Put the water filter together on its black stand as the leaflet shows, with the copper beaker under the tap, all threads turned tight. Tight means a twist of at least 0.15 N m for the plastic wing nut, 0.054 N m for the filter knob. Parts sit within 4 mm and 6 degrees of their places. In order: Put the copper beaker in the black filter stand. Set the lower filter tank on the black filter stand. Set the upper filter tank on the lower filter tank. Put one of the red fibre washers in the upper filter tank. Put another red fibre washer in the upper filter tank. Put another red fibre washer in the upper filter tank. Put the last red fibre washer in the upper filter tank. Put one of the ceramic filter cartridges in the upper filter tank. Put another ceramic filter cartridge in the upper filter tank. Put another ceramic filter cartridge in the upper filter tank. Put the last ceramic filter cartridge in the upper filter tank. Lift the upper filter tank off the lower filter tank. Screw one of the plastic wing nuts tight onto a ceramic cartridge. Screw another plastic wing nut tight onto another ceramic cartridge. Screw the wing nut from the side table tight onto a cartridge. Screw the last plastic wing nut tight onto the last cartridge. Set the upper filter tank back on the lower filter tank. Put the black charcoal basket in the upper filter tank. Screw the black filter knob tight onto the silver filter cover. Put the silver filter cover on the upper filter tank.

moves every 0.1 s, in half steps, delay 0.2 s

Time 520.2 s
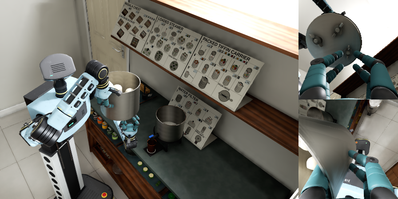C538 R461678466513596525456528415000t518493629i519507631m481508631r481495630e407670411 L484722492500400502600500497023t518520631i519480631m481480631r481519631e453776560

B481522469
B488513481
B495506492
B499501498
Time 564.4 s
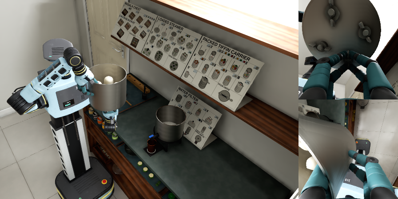C538 R437678487521596520431529434000t518493629i519507631m481508631r481495630e368670453 L454712516503400503598503520000t518507630i519493630m481493630r481507630e448780590

L498498502496650496500
L498498502496652496500
L496496502494650494500
L496496502494650496500e562462486
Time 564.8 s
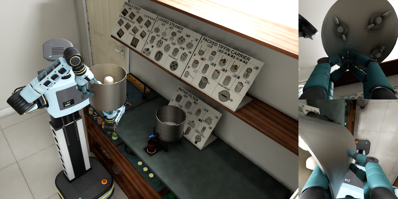C538 R437678487521596520431529434000t518493629i519507631m481508631r481495630e368670453 L454712516503400502577501437000t518507630i519493630m481493630r481507630e462775590

L496496504494650496500
L496498502496652496500
L496498502496652494500
L496498502496652494500e545462481
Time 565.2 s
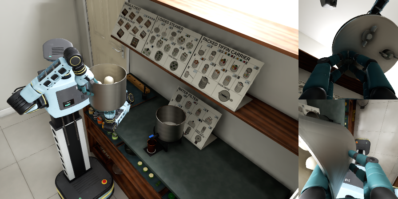C538 R437678487521596520431529434000t518493629i519507631m481508631r481495630e368670453 L454712516503400503500497400000t518507630i519493630m481493630r481507630e472769588

L496496502494650496500
L496496502496650496500
L496496502496650496500
L496498502496652496500e531464481
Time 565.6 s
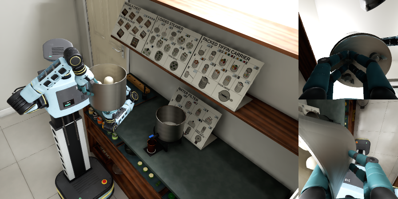C538 R437678487521596520431529434000t518493629i519507631m481508631r481495630e368670453 L454712516502400502422497437000t518507630i519493630m481493630r481507630e480762586

L496498502496652496500
L496498502496652496500
L496498502496650496500
L496496502496650496500t500487493i500522487r500478487e523468479
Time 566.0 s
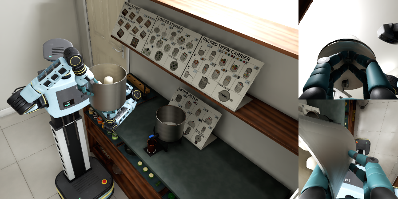C538 R437678487521596520431529434000t518493629i519507631m481508631r481495630e368670453 L454712516502400502402498520000t518507630i519493630m481493630r481507630e485757583

L496496502496652498500
L496496502496652496500
L496498502496652496500
L496498502496642496500e517470478
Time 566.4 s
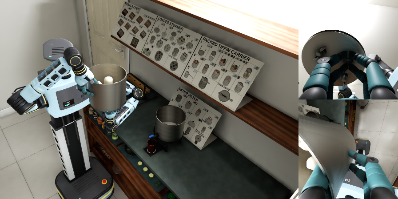C538 R437678487521596520431529434000t518493629i519507631m481508631r481495630e368670453 L454712516502400502453501588000t518507630i519493630m481493630r481507630e489751580

L496498502498602498500
hold
L496496502500518500500
hold
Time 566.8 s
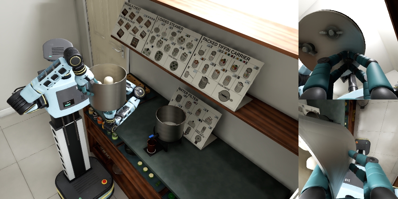C538 R437678487521596520431529434000t518493629i519507631m481508631r481495630e368670453 L454712516502400502532503595000t518507630i519493630m481493630r481507630e491747577

hold
L496498502
L496504502
L496512502
L496516502500476500500
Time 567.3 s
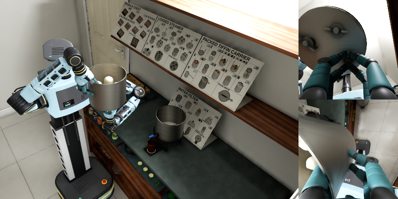C538 R437678487521596520431529434000t518493629i519507631m481508631r481495630e368670453 L454712516503400502540503592000t518507630i519493630m481493630r481507630e492746577

L496512502500434500500
L496506502502396502500
L496504502504372502500e486526514
L496504502504364504500
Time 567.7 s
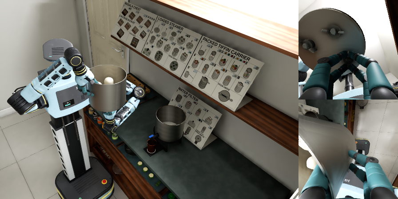C538 R437678487520596519430528434000t518493629i519507631m481508631r481495630e368670453 L454713516503400502528503596000t518507630i519493630m481493630r481507630e491748577

L496502502504362502500
L496502502504362502500
L496502502504362502500e480526515
L496504504504362502500
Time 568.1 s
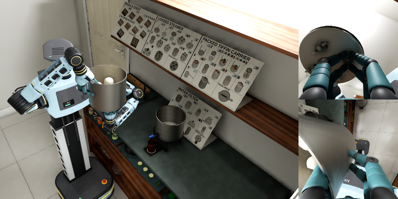C538 R437678487520596519430527434000t518493629i519507631m481508631r481495630e368670454 L453713516503400502455501589000t518507630i519493630m481493630r481507630e488752580

L496504502504362502500
L496504502504362502500
L498502502504362502500e474530513
L498502502504362502500
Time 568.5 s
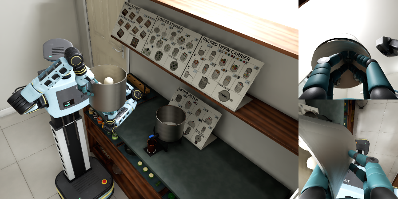C538 R437678487520596519430527434000t518493629i519507631m481508631r481495630e368670453 L453713516503400502405498530000t518507630i519493630m481493630r481507630e485757583

L498502502504362504500
L496504504504362504500e468530513
L496504502504362504500
L496504504504362502500
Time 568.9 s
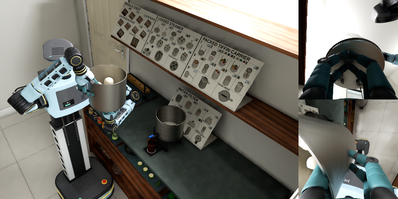C538 R437678487520596519430527434000t518493629i519507631m481508631r481495630e368670454 L454713516503400503412497453000t518507630i519493630m481493630r481507630e480762585

L498502502504362502500
L498502502504364502500
L496502502504364504500e454530511
L496504502504362504500
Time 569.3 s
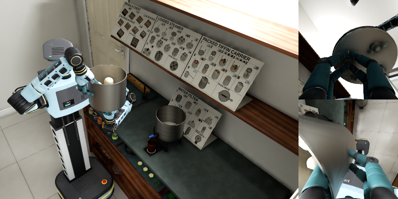C538 R437678487520596519430527434000t518493629i519507631m481508631r481495630e368670454 L453713516502400503472497404000t518507630i519493630m481493630r481507630e474767588

L496504502504362504500
L496504502504362504500
L498502502504362504500e438532506
L498502504504362504500
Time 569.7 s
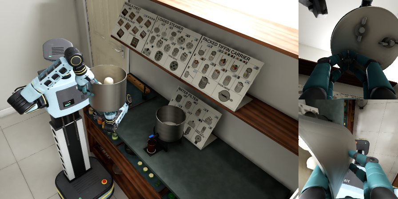C538 R437678487520596518430527434000t518493629i519507631m481508631r481495630e368670453 L453713516502400503548499413000t518507630i519493630m481493630r481507630e466773590

L498502502504362504500
L496502502504362504500e424526500
L496504502504362504500
L496504502504362504500
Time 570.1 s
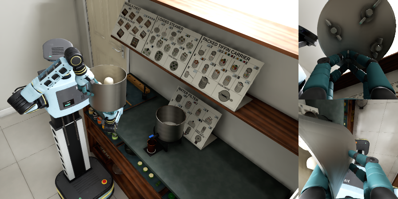C538 R437678487520596519430527434000t518493629i519507631m481508631r481495630e368670454 L453713516502400503596501473000t518507630i519493630m481493630r481507630e454778590

L498504502504362504500e414516490
L498502502504362504500
L498502502504362504500
L498502504504362504500e409502475
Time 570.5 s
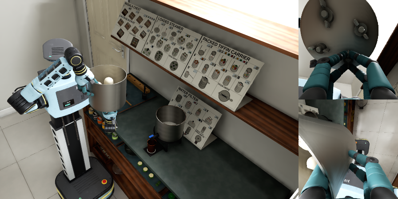C538 R437678487520596518430527434000t518493629i519507631m481508631r481495630e368670454 L453713516502400503586503550000t518507630i519493630m481493630r481507630e441781589

L498502504504362504500
L498502502502386504500
L498504502502428502500e443492474
L498504502
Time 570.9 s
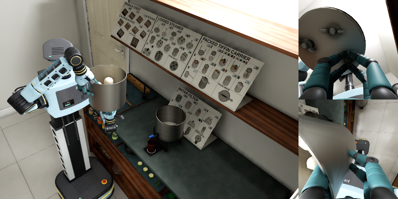C538 R437678487520596519430528434000t518493629i519507631m481508631r481495630e368670454 L453713516502400502524503597000t518507630i519493630m481493630r481507630e426782585

hold
hold
hold
L498494504
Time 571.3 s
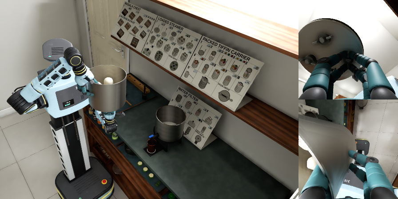C538 R437678487520596518430528434000t518493629i519507631m481508631r481495630e368670453 L453713516502400502493502600000t518507630i519493630m481493630r481507630e418781583

L498488504500508500500
L498488504498546500500
L498492502496592498500
L498496502496626496500e587508526
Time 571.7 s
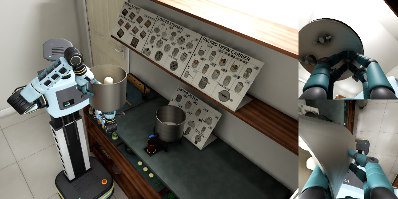C538 R437678487521596519430528434000t518493629i519507631m481508631r481495630e368670453 L453712516502400502494502600000t518507630i519493630m481493630r481507630e418781582

L498498502496640496500
L498500504496642496500
L498498504496644496500e599492523
L496498504496644496500
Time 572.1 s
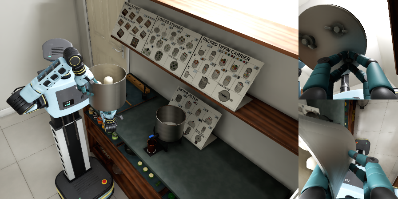C538 R437678487521596520430529434000t518493629i519507631m481508631r481495630e368670453 L453712516503400503553504585000t518507630i519493630m481493630r481507630e430782586

L496498502496644494500
L496498502496642496500
L496498502496642496500e588472502
L496498502496642496500
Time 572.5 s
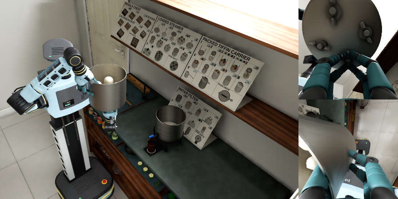C538 R437678487521596520430529434000t518493629i519507631m481508631r481495630e368670453 L453712516503400503599503517000t518507630i519493630m481493630r481507630e446780590

L498498502496644494500
L498498502496644494500
L498498502496644494500
L496498502496644496500e562464488
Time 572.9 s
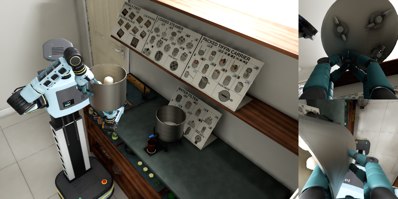C538 R437678487521596520430529434000t518493629i519507631m481508631r481495630e368670453 L453712516503400503578501438000t518507630i519493630m481493630r481507630e460776590

L496498502496644496500
L496498502496644496500
L496498502496642496500
L496498502496642496500e544464483
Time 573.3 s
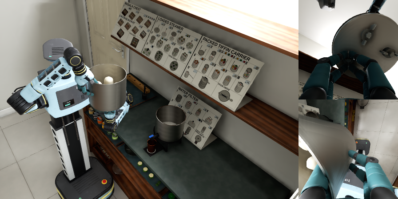C538 R437678487521596520430529434000t518493629i519507631m481508631r481495630e368670453 L454712516503400502505498400000t518507630i519493630m481493630r481507630e470770589

L496498502496644496500
L496498502496644496500
L496498502496644496500
L496498502496644496500
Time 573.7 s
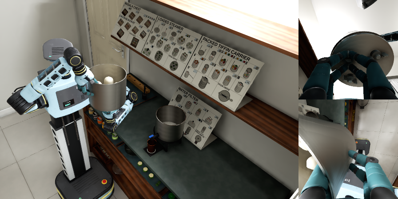C538 R437678487521596520430529434000t518493629i519507631m481508631r481495630e368670453 L454712516503400502429497429000t518507630i519493630m481493630r481507630e478764587

L496498502496644496500e531468479
L496498502496644496500
L496498502496644496500
L496498502496644496500
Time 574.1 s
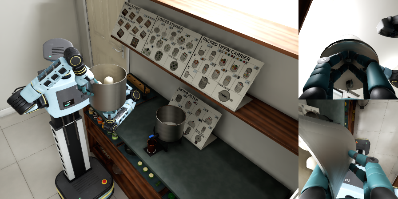C538 R437678487521596520430529434000t518493629i519507631m481508631r481495630e368670453 L454712516502400502400498506000t518507630i519493630m481493630r481507630e483759584

L496498502496644496500e523468479
L496498502496644498500
L496498502496644496500
L496498502496644496500
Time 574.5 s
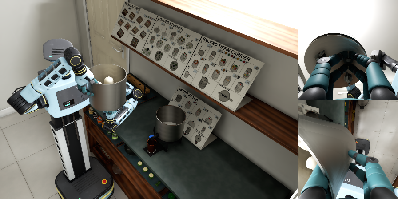C538 R437678487521596520431529434000t518493629i519507631m481508631r481495630e368670453 L454712516502400503438501579000t518507630i519493630m481493630r481507630e487754581

L496498502496636496500e517470480
L496498502498598498500
hold
hold
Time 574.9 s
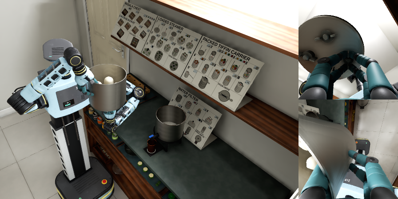C538 R437678487521596520430529434000t518493629i519507631m481508631r481495630e368670453 L454712516502400503517503599000t518507630i519493630m481493630r481507630e490749578

hold
hold
L496506502
L496514502500494500500
L496514502500456500500
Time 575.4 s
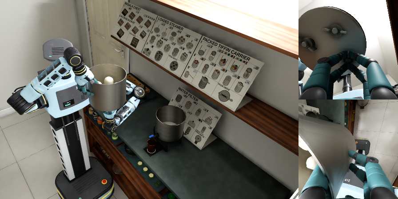C538 R437678487521596520430529434000t518493629i519507631m481508631r481495630e368670453 L454712516503400503539503592000t518507630i519493630m481493630r481507630e491747577

L496510502502410502500
L496506504504376502500
L496504504504362504500e483528518
L496504504504358502500
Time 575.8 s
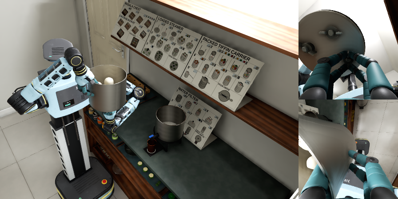C538 R437679487520596519430528434000t518493629i519507631m481508631r481495630e368670453 L454713516503400503519503598000t518507630i519493630m481493630r481507630e490749578

L496504502504356502500
L496504502504356504500
L496504502504356504500e476530515
L496502502504356504500
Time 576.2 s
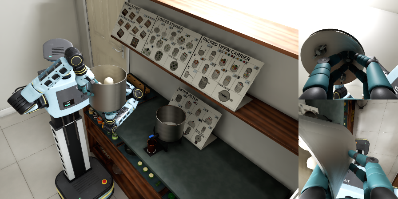C538 R437679487520596519430527434000t518493629i519507631m481508631r481495630e368670454 L453713516503400502443501582000t518507630i519493630m481493630r481507630e487754581

L496502504504356502500
L498504502504356502500
L498504504504356502500e472530517
L498504502504356504500
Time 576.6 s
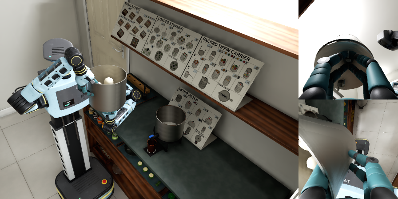C538 R437679487520596519430527434000t518493629i519507631m481508631r481495630e368670453 L453713516503400503401497513000t518507630i519493630m481493630r481507630e483759584

L496504502504358504500
L496504502504358504500
L496504502506358504500e462532515
L498502504506356504500
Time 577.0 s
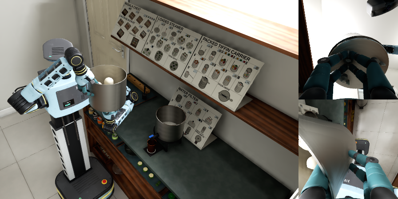C538 R437679487520596519430527434000t518493629i519507631m481508631r481495630e368670453 L453713516503400503423496436000t518507630i519493630m481493630r481508630e478764586

L498502504504356504500
L498504504504356502500
L496504502504356504500
L496504502506356504500e440532510
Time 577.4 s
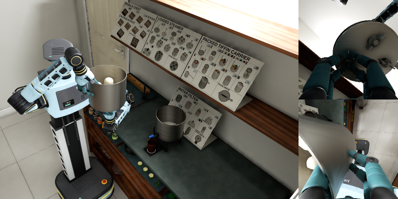C538 R437678487520596518430527434000t518493629i519507631m481508631r481495630e368670454 L453713516503400503495497400000t518507630i519493630m481493630r481508630e471770589

L496504502504356504500
L498504504504356504500
L498504502504356504500
L498504502504356504500e420524500
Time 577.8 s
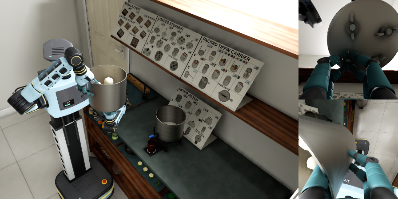C538 R437678487520596518430527434000t518493629i519507631m481508631r481495630e368670454 L453713516503400503570500429000t518507630i519493630m481493630r481507630e461775590

L498504502506358504500
L498504502506358504500
L498504504504356504500e410516487
L498504504504356504500
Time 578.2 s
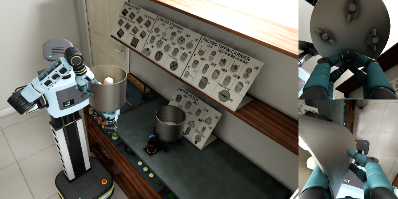C538 R437678487520596518430527434000t518493629i519507631m481508631r481495630e368670454 L453713516502400503600502504000t518507630i519493630m481493630r481507630e447780590

L498502502504356504500
L498502502504356504500e407502471
L498504502504364504500
L498504502502402504500
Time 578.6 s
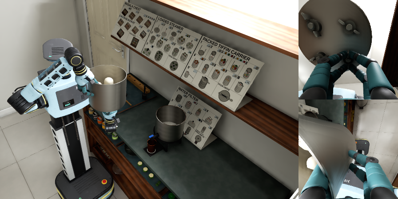C538 R437679487520596518430527434000t518493629i519507631m481508631r481495630e368670454 L453713516502400503565503576000t518507630i519493630m481493630r481507630e432782587

hold
hold
hold
L498504504500498500500
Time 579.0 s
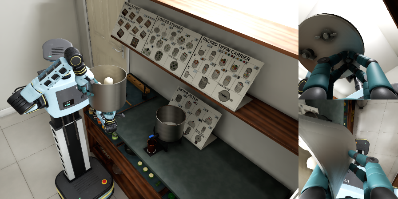C538 R437678487520596518430527434000t518493629i519507631m481508631r481495630e368670454 L453713516503400503509503600000t518507630i519493630m481493630r481507630e420782583

L498504504
hold
L498496504
L498488504
L498486504500534498500
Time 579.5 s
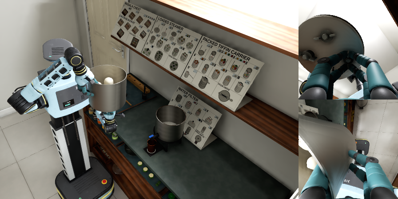C538 R437678487520596518430527434000t518493629i519507631m481508631r481495630e368670454 L453713516503400503507503600000t518507630i519493630m481493630r481507630e420781583

L498490504498582496500e561506520
L498494504496624496500e589506529
L498498504496644496500
L498500504496648496500
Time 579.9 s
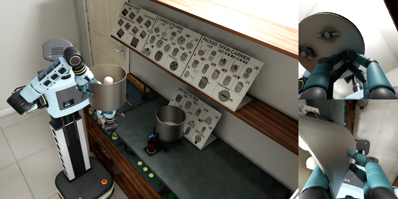C538 R437678487521596519430529434000t518493629i519507631m481508631r481495630e368670453 L453711516503400503524503597000t518507630i519493630m481493630r481507630e423782584

L498498502496650496500e601488521
L498498502496650496500
L496498502496650496500
L496498502496650494500
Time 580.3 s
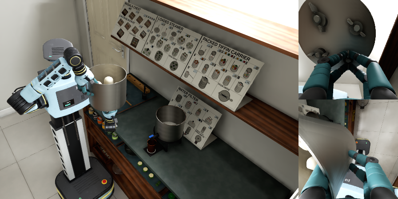C538 R437678487521596520430529434000t518493629i519507631m481508631r481495630e368670453 L454711516503400503589504546000t518507630i519493630m481493630r481507630e439782589

L496498502496650494500e590470501
L498498502496650494500
L498498502496650496500
L498498504496650496500
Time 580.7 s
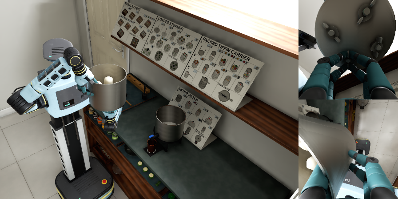C538 R437678487521596520430529434000t518493629i519507631m481508631r481495630e368670453 L453711516503400503592501460000t518507630i519493630m481493630r481507630e455778590

L496498502496650496500e566462488
L496498502496650496500
L496498502496648496500
L496498502496650496500
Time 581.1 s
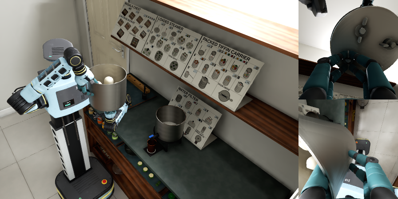C538 R437678487521596520430529434000t518493629i519507631m481508631r481495630e368670453 L454711516503400502528498404000t518507630i519493630m481493630r481507630e467772590

L496498502494650496500e547462481
L496498502494650496500
L496498502494650496500
L496498502496650496500
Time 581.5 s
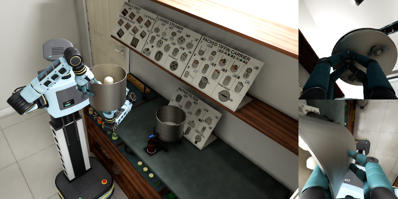C538 R437678487521596520430529434000t518493629i519507631m481508631r481495630e368670453 L454711516503400502444497417000t518507630i519493630m481493630r481507630e476766588

L496498502496650496500
L496496502496650496500e533466479
L496496502496650496500
L496498502496650496500
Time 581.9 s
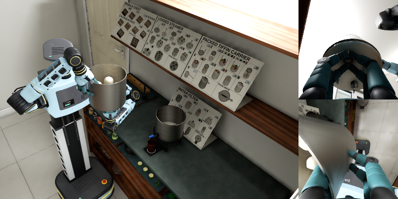C538 R437678487521596520430529434000t518493629i519507631m481508631r481495630e368670453 L454711516503400502400497491000t518507630i519493630m481493630r481507630e482760585

L496498502494650496500
L496498502496650496500e523466479
L496498502496650496500
L496498502496650496500
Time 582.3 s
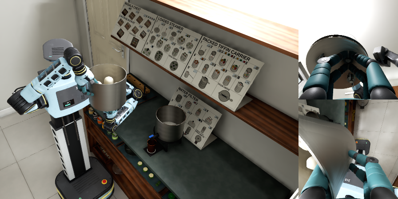C538 R437678487521596520431529434000t518493629i519507631m481508631r481495630e368670453 L454711516503400502429500571000t518507630i519493630m481493630r481507630e487755582

L496498502496650496500
L496498502496616498500
L496498502498568498500
hold
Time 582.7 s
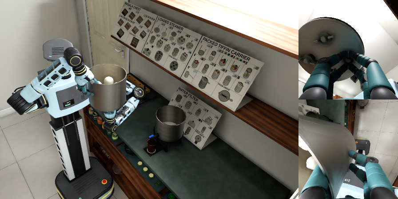C538 R437678487521596520430529434000t518493629i519507631m481508631r481495630e368670453 L454711516502400503509503600000t518507630i519493630m481493630r481507630e490749579

hold
hold
L496506502500500500500
L494514502500494500500
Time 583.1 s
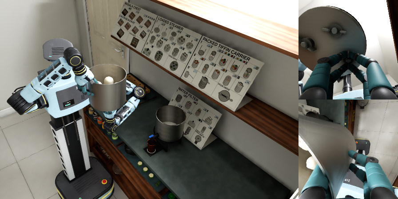C538 R437678487521596520430529434000t518493629i519507631m481508631r481495630e368670453 L454711516503400503538503592000t518507630i519493630m481493630r481507630e491748578

L494514502500456500500e494510500
L496508502502412502500e490516506
L496504502504378502500e488522512
L496504502504364504500
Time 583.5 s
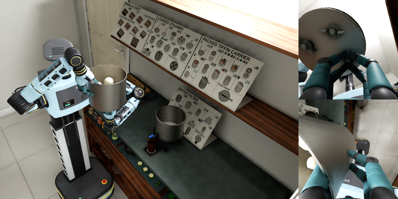C538 R437679487520596519430528434000t518493629i519507631m481508631r481495630e368670453 L453713516502400503527503596000t518507630i519493630m481493630r481507630e490749578

L496504502504360504500
L496502504502360502500
L498502502504360502500
L498502502504360502500e480526515
